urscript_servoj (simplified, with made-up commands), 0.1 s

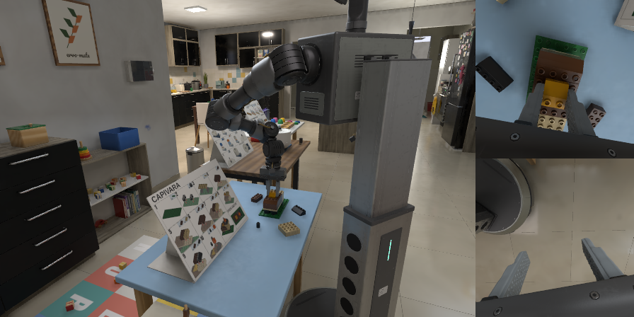R joints 65 66 -121 130 -50 -39 -89, 240 -380 142, 0 0 -100, 78 -63 0, 74. L joints 62 21 -117 115 -66 -39 133, 291 162 91, 0 0 -100, 76 65 0, 30. Torso joints 889. Base. Camera -670 796 619, 86 -41 -30, -44 -90 -3
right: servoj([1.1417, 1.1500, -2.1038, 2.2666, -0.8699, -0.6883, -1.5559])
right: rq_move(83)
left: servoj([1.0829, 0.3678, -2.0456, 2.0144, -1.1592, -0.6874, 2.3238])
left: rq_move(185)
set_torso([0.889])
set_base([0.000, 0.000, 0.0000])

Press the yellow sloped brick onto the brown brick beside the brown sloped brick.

right: servoj([1.1430, 1.1485, -2.1036, 2.2660, -0.8722, -0.6871, -1.5537])
left: servoj([1.0688, 0.3713, -2.0463, 1.9922, -1.1385, -0.6928, 2.2931])
left: rq_move(255)
set_base([0.000, 0.000, 0.0001])
